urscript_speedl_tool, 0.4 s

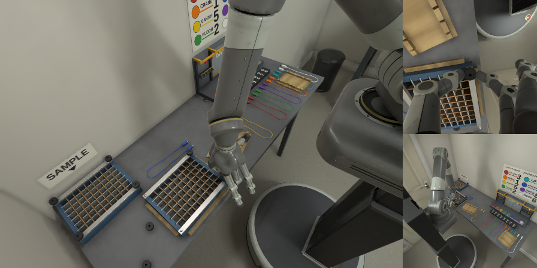R 37 686 371, 2 100 -3, 60 -3 -80, 22, tips 0 -23 175, 30 99 175, 0 22 178, -30 103 173. Base. Camera 1556, -6 77 64, 100 7 0

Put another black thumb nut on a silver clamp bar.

speedl(in_tool([-0.002, 0.002, 0.000, 0.05, -0.02, 1.29]), a=5)
rq_move(243)
set_thumb([0.000, 0.005, 0.000])
set_index([0.000, 0.000, 0.000])
set_middle([0.000, -0.008, -0.003])
set_ring([0.000, 0.000, 0.000])
set_base([0.000, 0.000, 0.000])
